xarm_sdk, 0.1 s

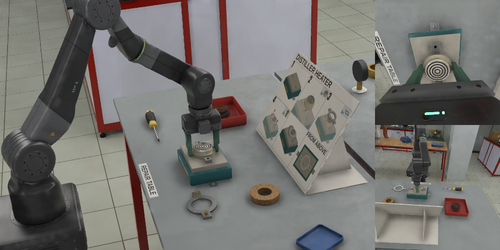R 563 77 67, 0 0 -100, 100 -1 0, 71. Base. Camera 162 -1527 1007, 19 87 -46, 96 -25 -7
arm.set_servo_cartesian([562.9, 77.1, 67.2, -179.9, -0.1, 89.2])
arm.set_gripper_position(549)
base.move(0.0, 0.0, 0.0)

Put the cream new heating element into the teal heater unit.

arm.set_servo_cartesian([562.5, 78.0, 65.5, -179.8, -0.1, 89.2])
arm.set_gripper_position(789)
base.move(0.0, 0.1, 0.0)
